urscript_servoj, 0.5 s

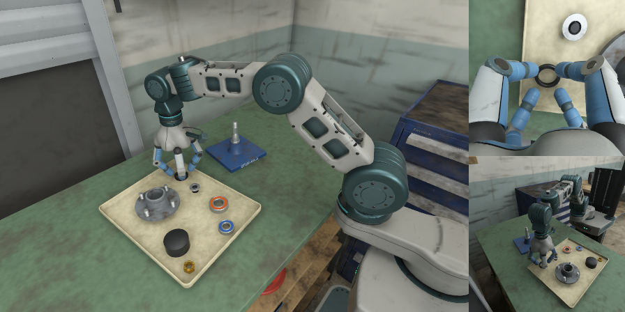R joints -10 -9 43 63 -1 74 -41, 688 183 35, 0 0 -100, 50 87 0, 39, tips 0 -29 157, 29 0 158, 0 29 158, -29 0 158. Torso joints 521. Base. Camera 156 502 525, 56 -58 -60, -73 -68 -2
servoj([-0.1695, -0.1485, 0.7518, 1.0945, -0.0156, 1.2988, -0.7189])
rq_move(193)
set_thumb([0.000, -0.029, 0.157])
set_index([0.029, 0.000, 0.158])
set_middle([0.000, 0.029, 0.158])
set_ring([-0.029, 0.000, 0.158])
set_torso([0.521])
set_base([0.000, 0.000, 0.0000])

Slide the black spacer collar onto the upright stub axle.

servoj([-0.1657, -0.1533, 0.7575, 1.1240, -0.0137, 1.2607, -0.7197])
rq_move(202)
set_thumb([0.000, -0.025, 0.157])
set_index([0.024, 0.000, 0.157])
set_middle([0.000, 0.024, 0.158])
set_ring([-0.024, 0.000, 0.158])
set_base([0.000, 0.000, 0.0004])
